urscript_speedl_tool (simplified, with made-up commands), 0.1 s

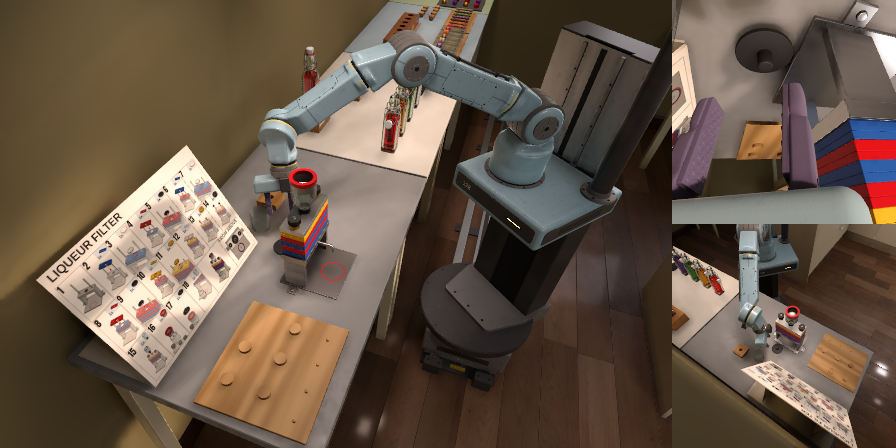R -106 739 832, 8 96 -28, 99 -3 16, 42. Base. Camera 1689, 1 69 72, 100 -1 0

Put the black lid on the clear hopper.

speedl(in_tool([0.030, -0.002, 0.095, -0.01, -0.08, -0.27]), a=5)
rq_move(106)
set_base([0.000, 0.000, 0.00])
